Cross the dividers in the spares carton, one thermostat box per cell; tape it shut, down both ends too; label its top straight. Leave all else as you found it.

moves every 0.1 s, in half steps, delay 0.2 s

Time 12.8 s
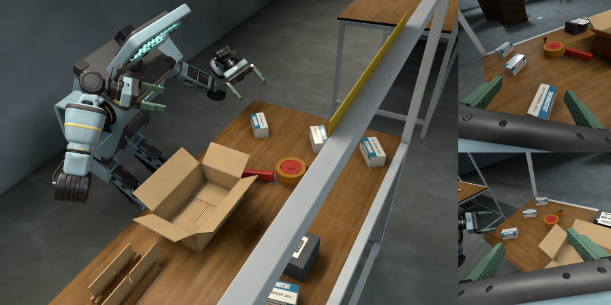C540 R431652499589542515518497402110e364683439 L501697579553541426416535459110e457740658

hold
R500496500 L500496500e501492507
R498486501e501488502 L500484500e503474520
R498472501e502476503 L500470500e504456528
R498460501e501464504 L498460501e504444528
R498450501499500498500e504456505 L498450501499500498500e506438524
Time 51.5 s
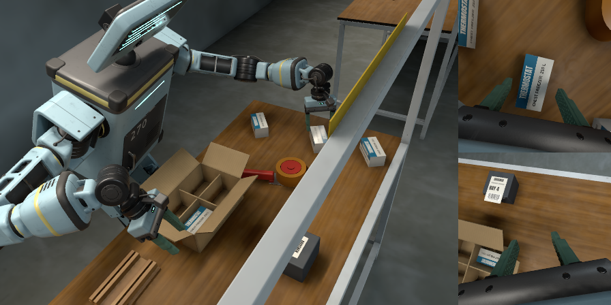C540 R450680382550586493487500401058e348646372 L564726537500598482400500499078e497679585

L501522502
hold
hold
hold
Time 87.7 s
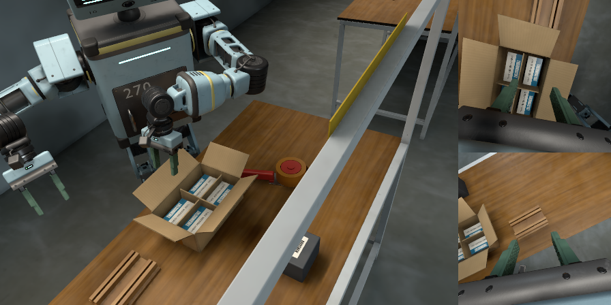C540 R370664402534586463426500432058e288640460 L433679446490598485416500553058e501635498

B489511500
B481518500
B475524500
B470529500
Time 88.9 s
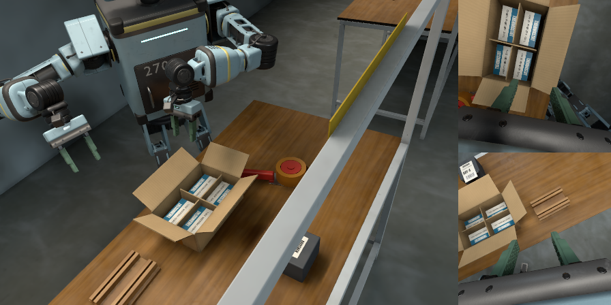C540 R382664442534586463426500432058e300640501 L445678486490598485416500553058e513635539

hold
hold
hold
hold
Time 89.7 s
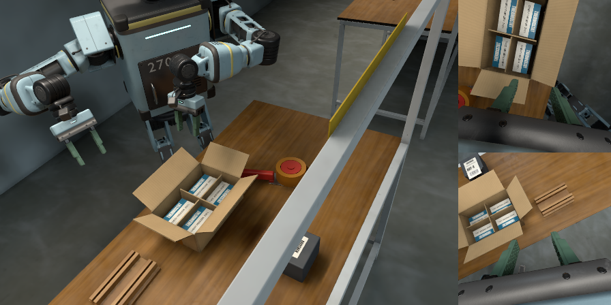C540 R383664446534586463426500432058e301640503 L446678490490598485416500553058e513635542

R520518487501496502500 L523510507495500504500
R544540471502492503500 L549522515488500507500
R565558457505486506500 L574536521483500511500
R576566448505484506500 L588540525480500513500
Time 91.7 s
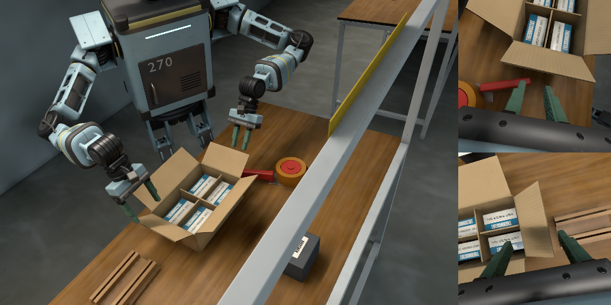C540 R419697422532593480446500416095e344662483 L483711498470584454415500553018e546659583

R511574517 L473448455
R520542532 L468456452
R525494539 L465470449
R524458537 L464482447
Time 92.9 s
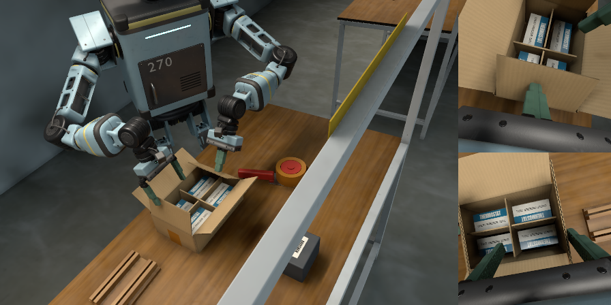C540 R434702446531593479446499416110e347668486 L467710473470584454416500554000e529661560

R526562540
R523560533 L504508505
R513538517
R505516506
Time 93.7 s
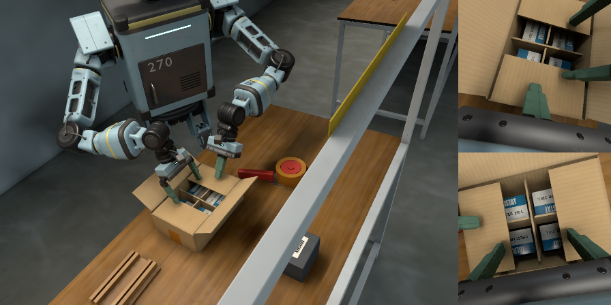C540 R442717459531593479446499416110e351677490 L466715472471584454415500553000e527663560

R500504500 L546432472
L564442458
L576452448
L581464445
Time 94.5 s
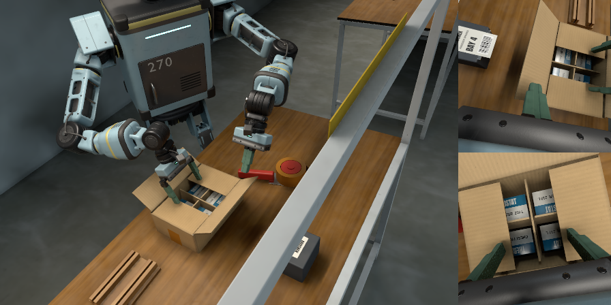C540 R442717459531593479446499416110e351677490 L494697454471584454416500554000e528651555

L536550477
L509564495
L486558511
L469536519
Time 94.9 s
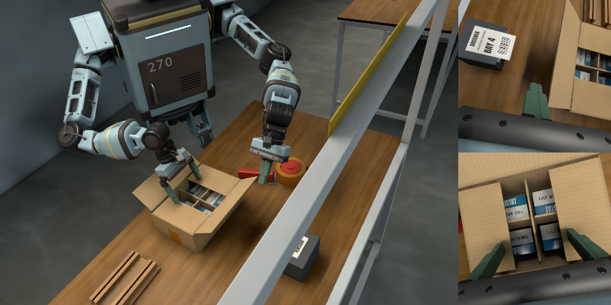C540 R442717459531593479446499416110e351677490 L503706449470584454416499554000e522654551

L463494524
L461460528
L452452530
L447458533
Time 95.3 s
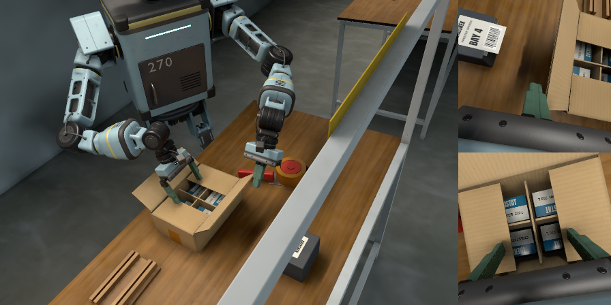C540 R442717459531593479446499416110e351677490 L495706454471584454416500554000e526655555

L443472537
L439488539
L437506539e508502507
R498498497 L437522539
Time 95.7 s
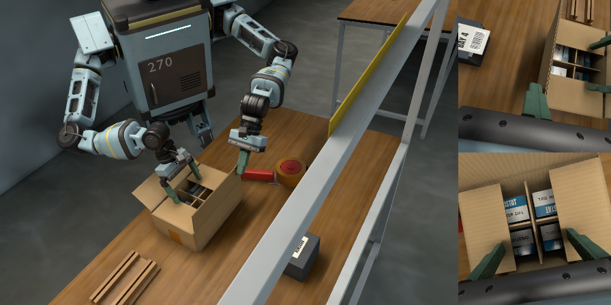C540 R442717459531593479446500416110e351677490 L483700462471584454415500553000e530654558

R488470494502500503500 L443542537
R475440494505500506500 L452554530
R452432500509500511500 L466560521
R433438509509500515500 L478554514
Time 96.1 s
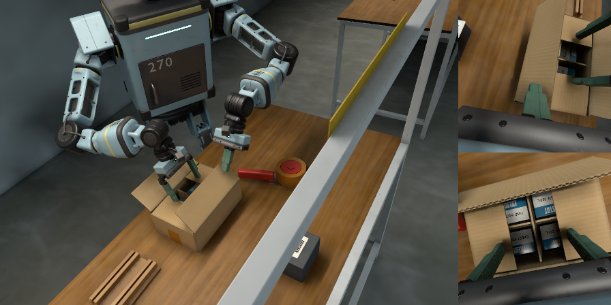C540 R440711458529594481446500416110e350674488 L471707469471584453415500553000e530657559

R418448515509500515500 L489534506
R409462523508500514500
R407476534506500508500 L498506501
R411492549
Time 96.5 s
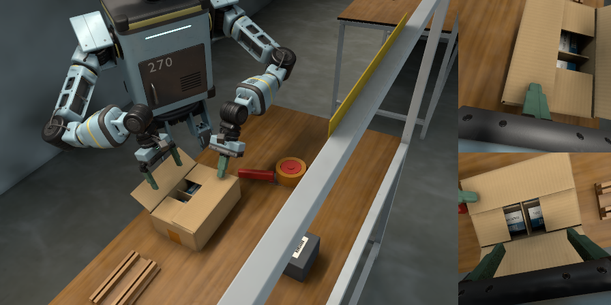C540 R423699462519597487446500416110e340666487 L468714471471584454415500553000e528661560

R422510550501500502500
R439526539
R466550521
R492566503
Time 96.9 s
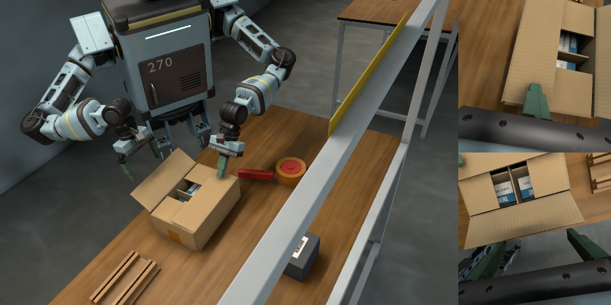C540 R406700471518598488446500416110e323663493 L468714471471584454415500553000e528661560

R519560485498500497500
R539542475497500492500
R540498474495500491500 L502506499
R538460473494500492500
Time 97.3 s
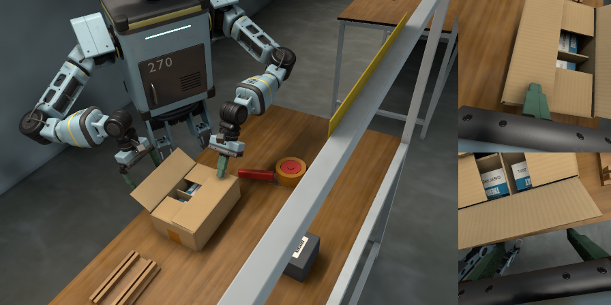C540 R409713469520597487446500416110e324668495 L468714471471584454415500553000e528661560

R542448470493502491500
R550456466493502491500
R557470463494500489500
R561484461495500491500
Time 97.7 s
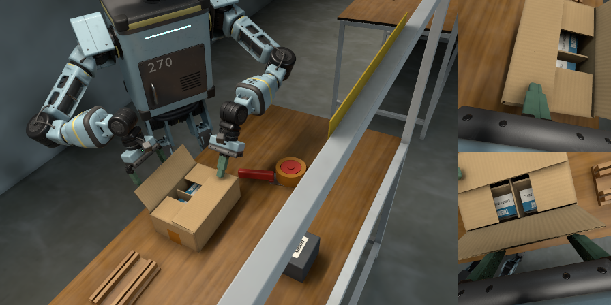C540 R418704463527595482446500416110e331668491 L468714471471584454416500553000e528661560

R562502459495502491500
R561520461493502491500
R551540465493500491500
R542550470493500491500
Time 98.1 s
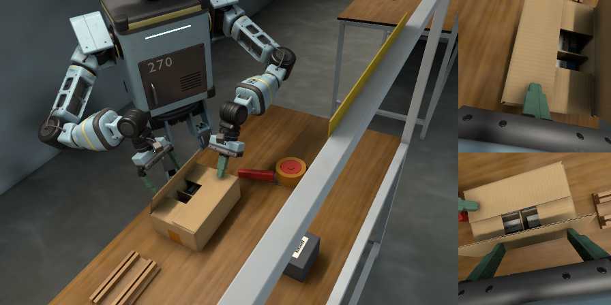C540 R432704455533592479446500416110e342671489 L468714471471584454416500553000e528661560

R531554478
R519550485
R509534493
hold
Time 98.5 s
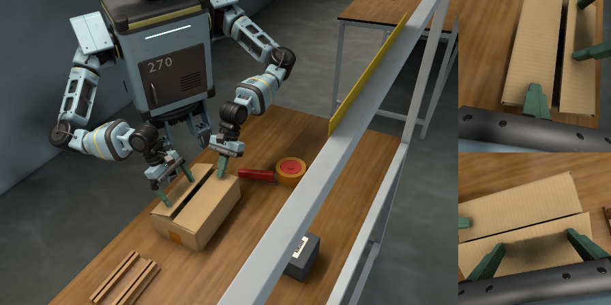C540 R438714450537590477447500415110e347675490 L468714471471584454415500553000e528661560

hold
hold
R492480503499502498500 L508480507
R486450505 L514452515
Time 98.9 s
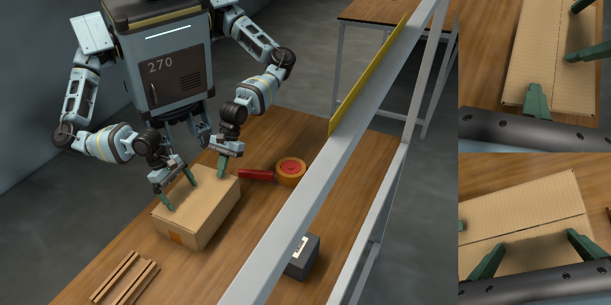C540 R439715450537590476446500416110e348676490 L468714471471584454415500553000e528661560

R478422507499500498500 L520424522
R476412508498500497500 L520414530
R479424509 L518424524
R485448507 L512450516
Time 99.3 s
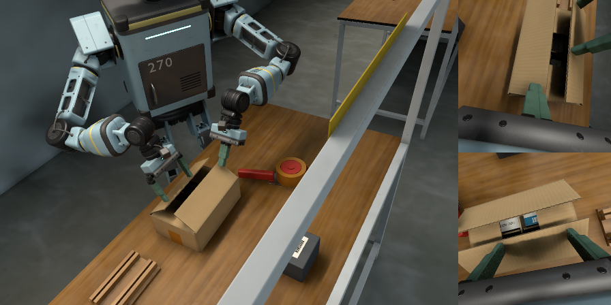C540 R435700451539589475446500416110e343671488 L472699476471584454415500553000e535654563

R494474502500500500500 L505474506
R497492500
hold
L500502500
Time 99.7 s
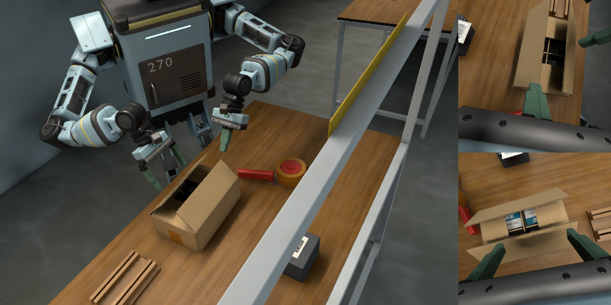C540 R434693452539588474446500416110e342668487 L473692478471584454416500554000e537651564

B500500501
B503499511
B507499528
B511499541
B511499541
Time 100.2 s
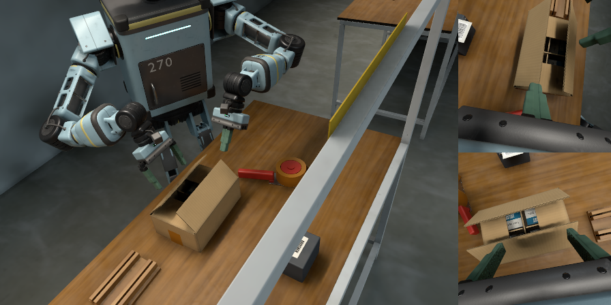C540 R437693452540588475448500415110e346668483 L476691479472584453414500552000e538651567

B508499530
hold
R497498502
hold
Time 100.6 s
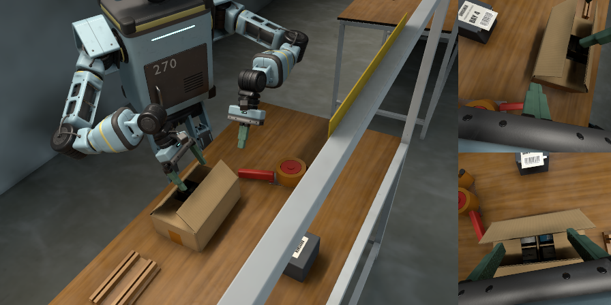C540 R454693450542589480457500410110e358668473 L489692481477584451409500542000e541651575

hold
hold
hold
hold
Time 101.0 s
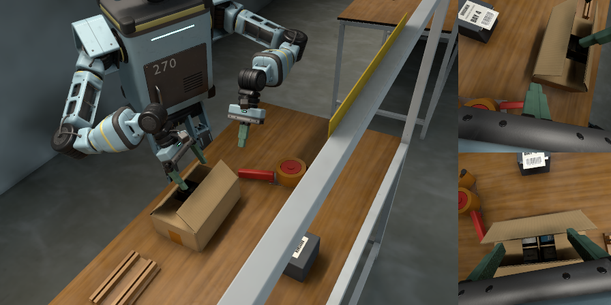C540 R452693451542588480457500410110e357668474 L488692482477584451410500543000e541651575

R529506518501496502460 L522496526500492500500
R561512536501494504460 L550492552500484500500
R587518554502492506460 L573488575503478500500
R605520563502488506460 L584486589503474500500
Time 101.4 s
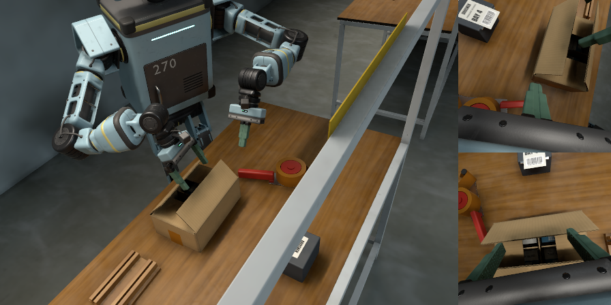C540 R457694453542589481459500409099e364669474 L491691485479584450408500539000e545651581

R610522567502488509473 L588486594502472499500
R607522566502488509500 L588486594503470500500
R607522566502488506500 L588486594503470500500e527472613
R610524567502488506500 L589486595503472500500e519466616
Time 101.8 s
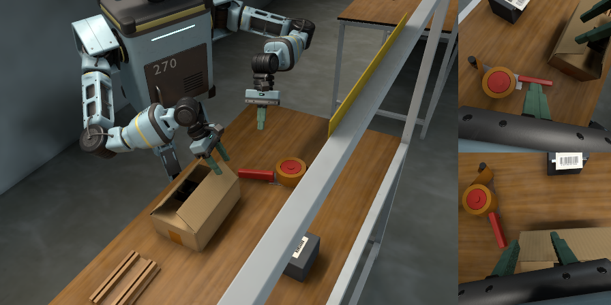C540 R479699467538592486466499406050e388671477 L510688505489584448402500519000e553648604

R607522566502488506500 L588484594503472500500e508468615
R602520563502488506500 L591486594503472500500e497466614
R582516550502490503500 L589486595503472500500
R558512536502494503500 L589486595502472499500
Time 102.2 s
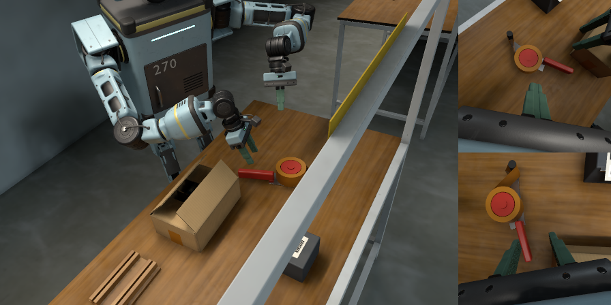C540 R503704482534594491475499403050e412668486 L529685526501585448400499497000e555640630

R528506516 L585486593502472499500
R508500504 L581486589503472500500
L566488573503478500500
L548492552502484499500
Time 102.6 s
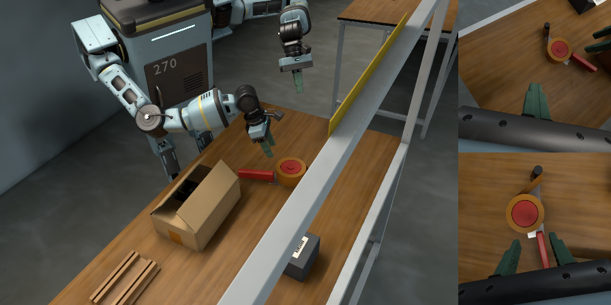C540 R513706489532595493479500402050e420666491 L549682548512586450403499475000e549632654

L525498526
L508500507
hold
hold
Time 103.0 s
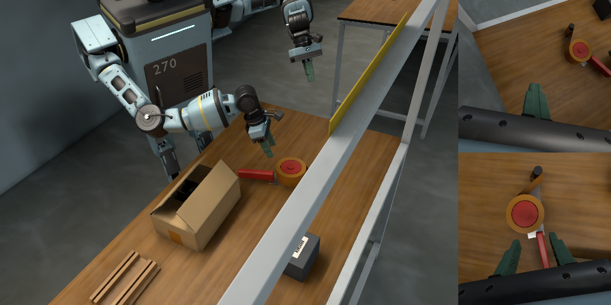C540 R513706489532594493479500402050e420666491 L557680557517586452406500466000e546629660

hold
R493534501
R483568501
R476594501
R476600501
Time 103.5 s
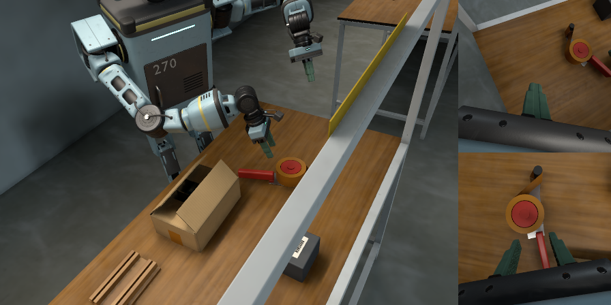C540 R512711489532595493479500402050e417670491 L557680557517586453406500466000e546629660

R483590501
R492570499
R497556500
R501548502
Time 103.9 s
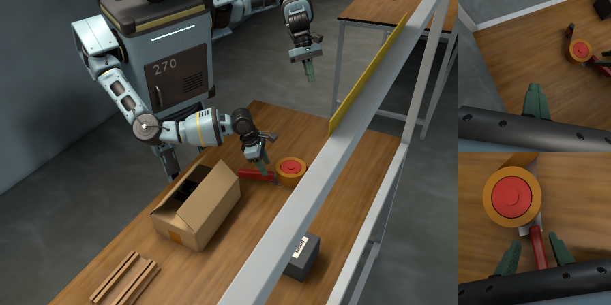C540 R508731489532595493479500402050e413677494 L557680557517586453406500466000e546629660

R501526502
R500506500
hold
hold
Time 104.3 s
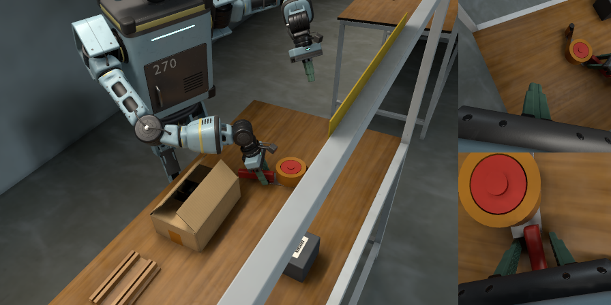C540 R508739489532595493479500402050e414679496 L557680557517586453406500466000e546629660

R500500500500502500460
R500500500500502500460
R500500500500500500460
R500500500500500500468
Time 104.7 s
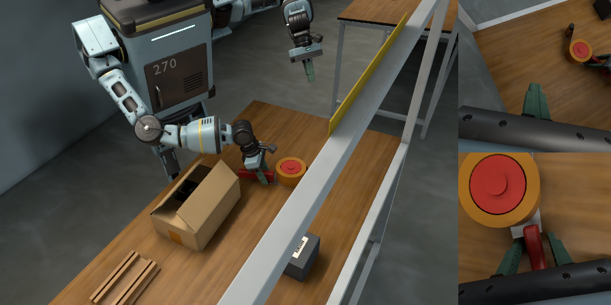C540 R508739489532594493478500402032e414679496 L557680557517586453406500466000e546629660

hold
hold
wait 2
R500476500
R500450500e497492490
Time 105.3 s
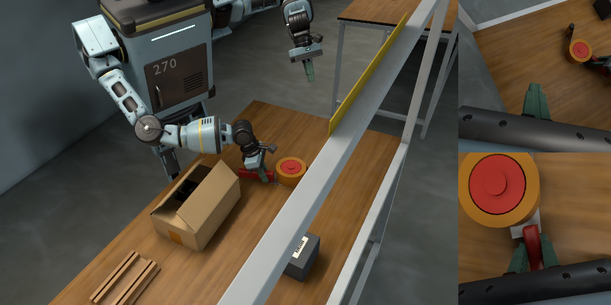C540 R508739489532594493478500402022e414679496 L557680557517586453406500466000e546629660

R503418500
R500400500
R500388500
R500388500
